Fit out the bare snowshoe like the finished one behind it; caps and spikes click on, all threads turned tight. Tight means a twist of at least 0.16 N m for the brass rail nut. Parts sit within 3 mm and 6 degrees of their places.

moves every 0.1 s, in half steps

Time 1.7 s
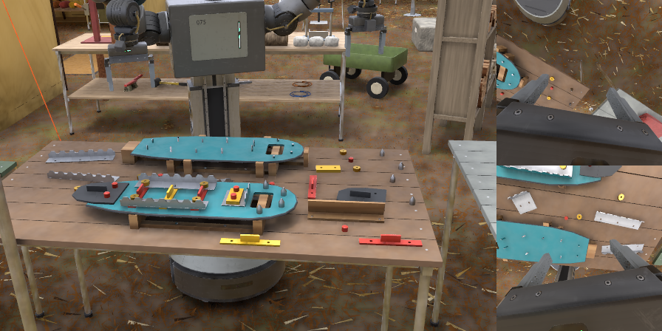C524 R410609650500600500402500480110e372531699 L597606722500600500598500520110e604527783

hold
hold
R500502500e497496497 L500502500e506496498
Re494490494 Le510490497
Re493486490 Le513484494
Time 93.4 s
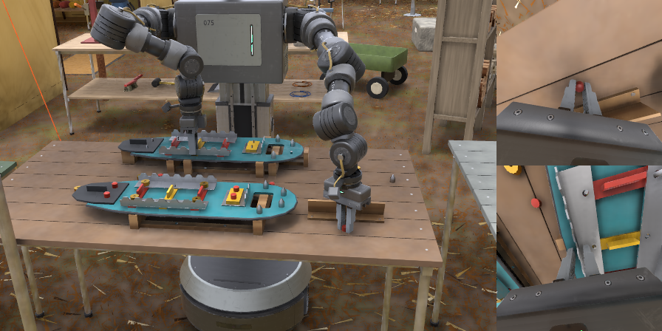C524 R452665656500600500515500599017e404562638 L556680555501600500428500570015e559588614

R500464500 L500450500
R500446500 L501418502
R501444502500500500505 L499398503
R499456503 L499398503
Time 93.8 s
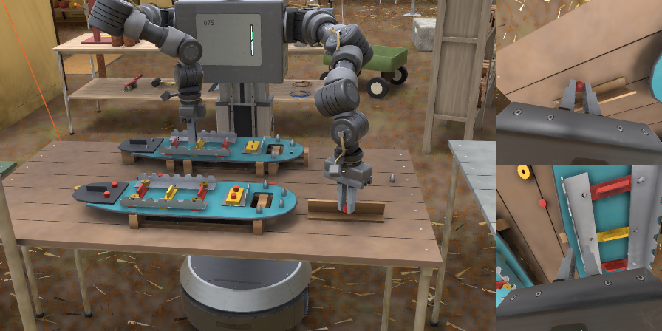C524 R452655656500600500515500599019e403554640 L556663556501600500428501570015e564577614

R498474501 L498418501
L499444498
L500470500
hold
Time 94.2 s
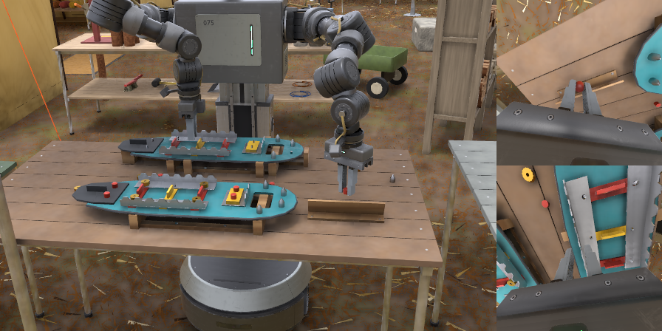C524 R451653656500600500515500599022e402551641 L556653556501600500429500570015e565569615

hold
hold
hold
B499500501
B496500510
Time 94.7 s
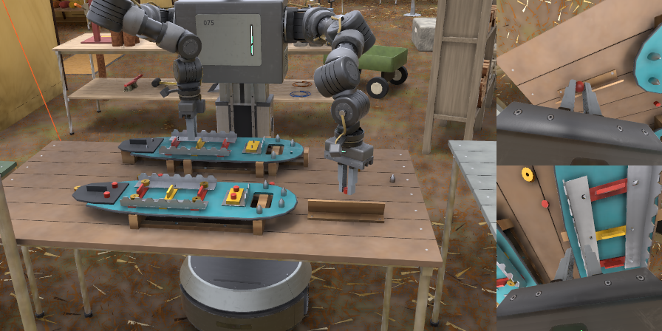C524 R451653656500600500515500599022e402551641 L556653556501600500428500570015e565568615

B489500527
R503498503 L503498503 B481499546
L506496506 B475498563
R508496506 L509496508 B472498572
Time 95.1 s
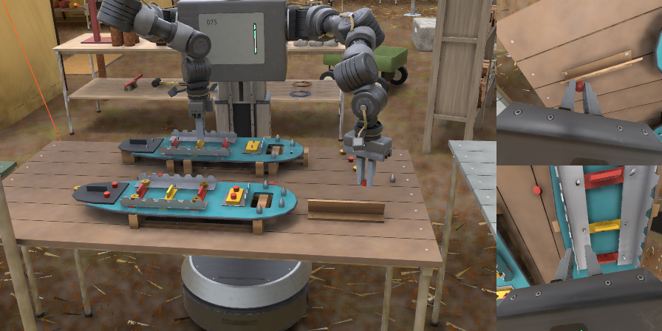C524 R460653660500600500505500600022e413551640 L574653570501600501422500563015e578568630

L505498503499500503500 B472498572
L500500500 B475498565
B481498552
L495500497 B488499531
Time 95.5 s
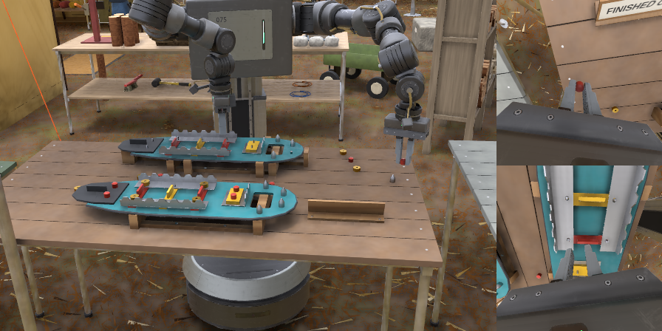C524 R476653667500600500488500599022e432551639 L604653599500600500412500548015e597568658

R497502497 L494500494
R494502495 L493502492
L494502494
hold
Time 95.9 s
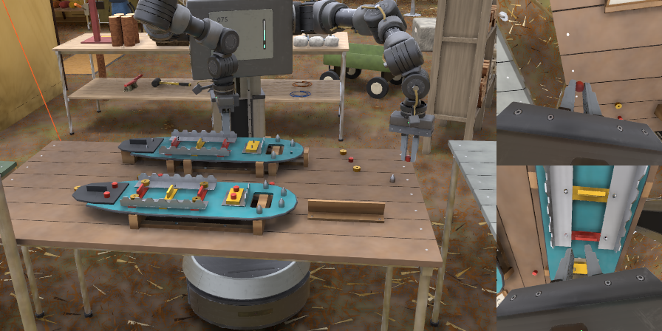C524 R477653667500600500485500599022e435551639 L606653601500600500411500546015e598568661

R501498504
hold
hold
hold
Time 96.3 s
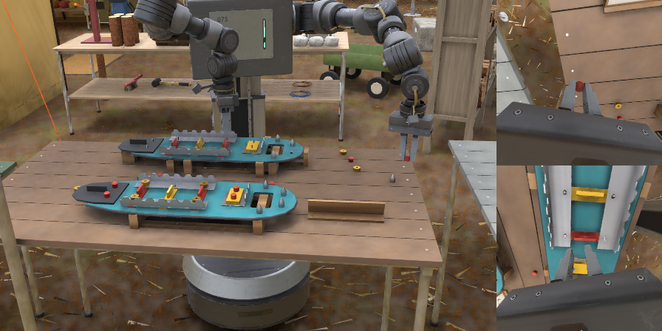C524 R477653668500600500486500599022e434551639 L606653602500600500411500546015e598568661

R496500493500500500510 L487500506
R493498485 L472498517
R486498471 L445496532500498500500
R478498457 L420496544500496500500
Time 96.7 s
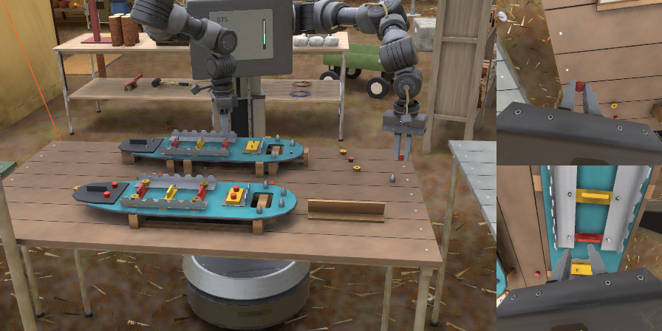C524 R476653665500600500486500599032e431551639 L601653605500600500411500546015e602567664

R469498441 L398496556500496500500e530478522
R464498425 L388496563501496502500e517474515
R461496418 L381496567501496502500
R460496414 L381498567501496502500e491484497
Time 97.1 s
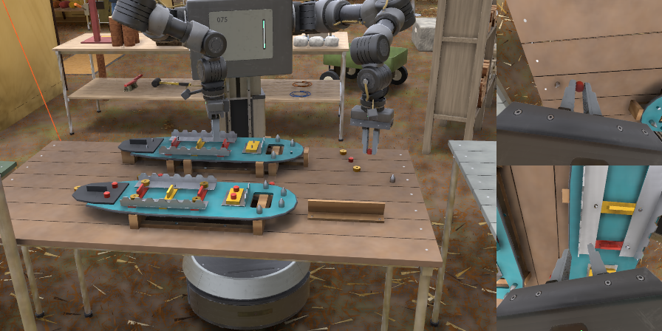C524 R469652651500600500486500599032e418551639 L579652616500600499410500543015e607562667

R459496412 L381498567503496501500e475482487
R458496413 L383498567503494501500e465482482
R458496413 L381498567
R459496417 L381498567501496502500
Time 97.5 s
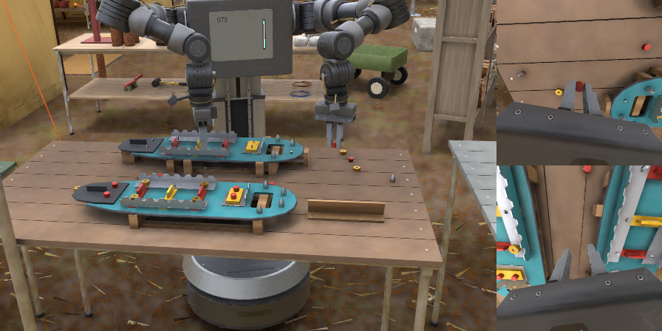C524 R461652634500600500486500599032e408551640 L556652630500600499408500540015e601559664

R465496423 L382498565501496502500e433490469
R469496428 L383498567502494499500e420478467
R474498443 L383498567502494499500e412480467
R478498457 L381498567e406492469
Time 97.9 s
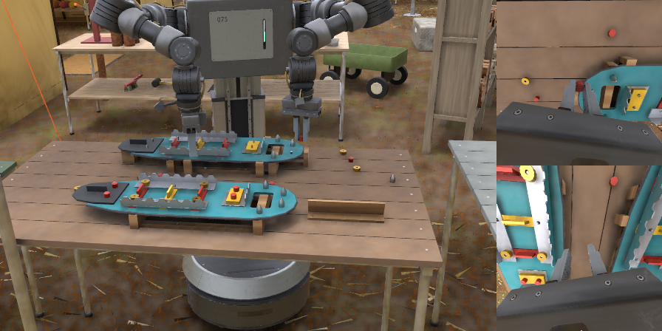C524 R454651620500600500486500599032e404552641 L533651643500600500407500537015e586557658

R485498471 L382498565501496502500
R491498480 L386498564501496502500
R497498490 L397498558500496500500
L408500552500496500500
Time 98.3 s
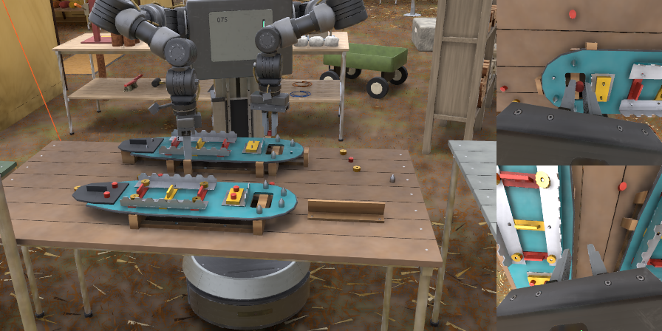C524 R452651615500600500486500599032e404552641 L510651656500600500406500535015e566557653

R500500500 L425506543
L445512532501498502500
L470516518
L487516506
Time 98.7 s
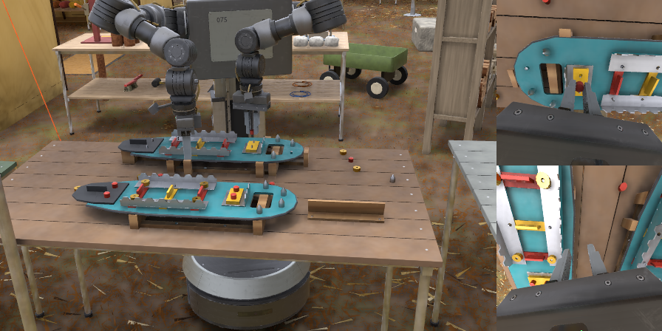C524 R452651615500600500486500599032e404552641 L498653662499600500406499533015e553560652

L498510501
L500506500
hold
hold
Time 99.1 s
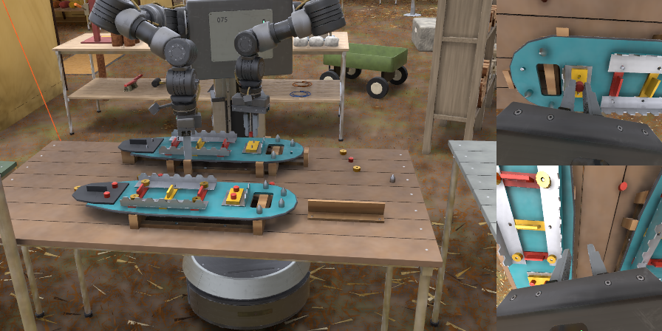C524 R452651615500600500486500599032e404552641 L498655662499600500406499533015e553561652

hold
L500514500499500498500
L501528502
L501538502
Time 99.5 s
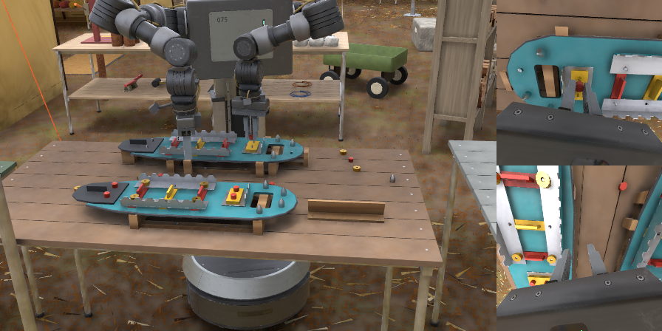C524 R452651615500600500486500599032e404552641 L498658663500600500406500533015e552563651

L500536500
L502532499
L502524499e494512500
L500514500
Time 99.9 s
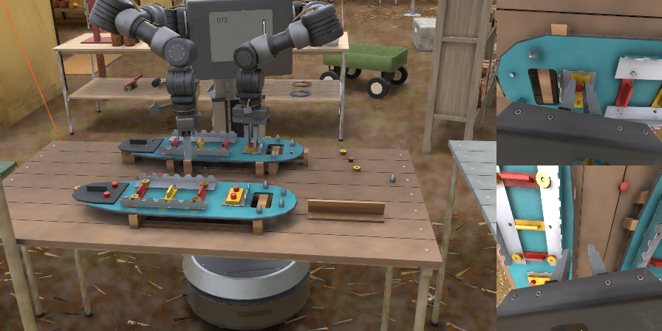C524 R452651615500600500486500599032e404552641 L498664662500600500406500533015e551568651

L500506500500500500510
L500502500500500500509
hold
hold
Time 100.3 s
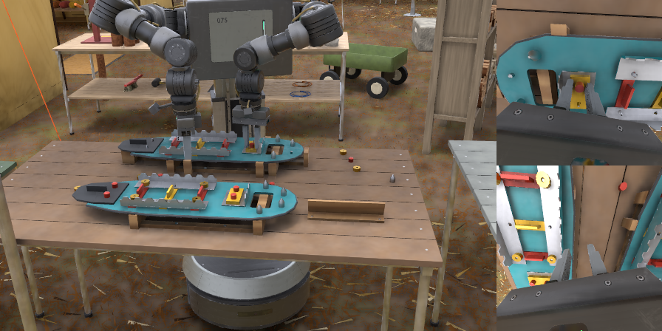C524 R452651615500600500486500599032e404552641 L498665662500600500406500533024e551568651

L501498502
L499486503
L500476500
L499474498
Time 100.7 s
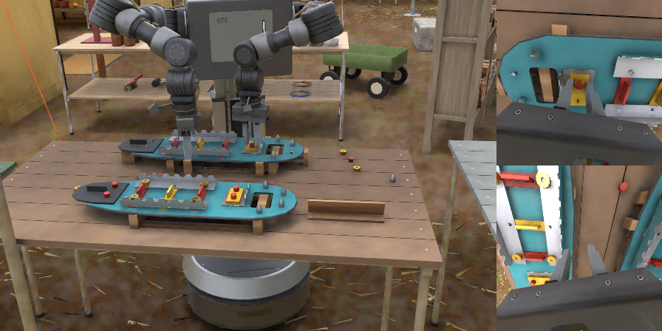C524 R452651615500600500486500599032e404552641 L498662662500600499406500533024e551566651

L499480498502500499476
hold
hold
hold
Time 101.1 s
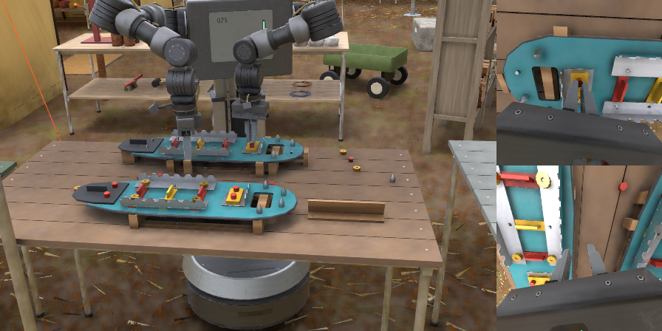C524 R452651615500600500486500599032e404552641 L498660662500600500406500533000e551564651

hold
hold
hold
L500508500
L500516500
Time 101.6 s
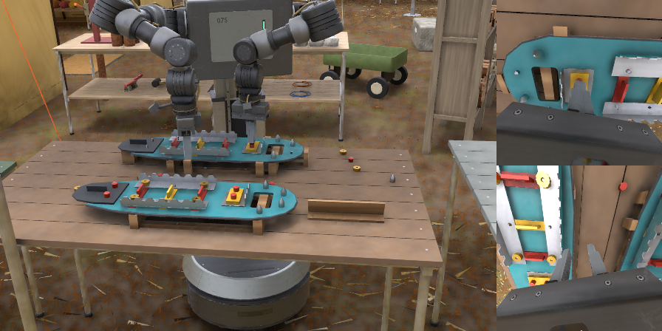C524 R452651615500600500486500599032e404552641 L498661662500600500406500533000e551565651

L500518500
L501516502
L501522502
L502526499500500500500
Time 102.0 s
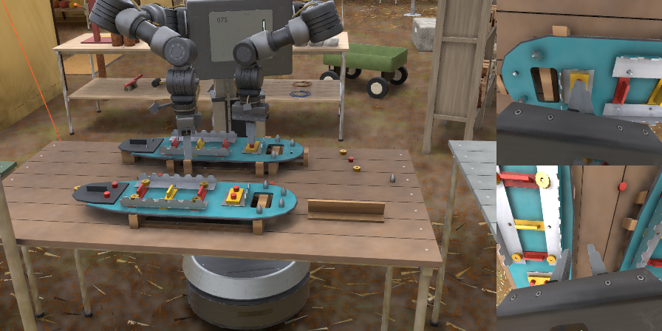C524 R452651615500600499486501599032e404552641 L498661662500600500406500533000e551566651

L502530499
L500530500
hold
R501502496
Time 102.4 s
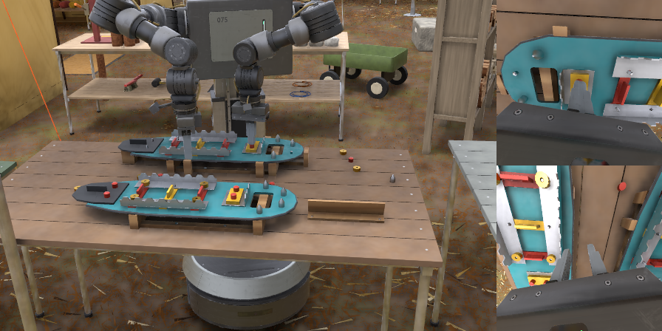C524 R452651616500600499486501599032e404552641 L498661662500600499406500533000e551566651

R510502497 L500518500
R521500500e522490497 L504500499
R540500502e537494492 L517470495
R561498506e551498490 L538438488500500500532
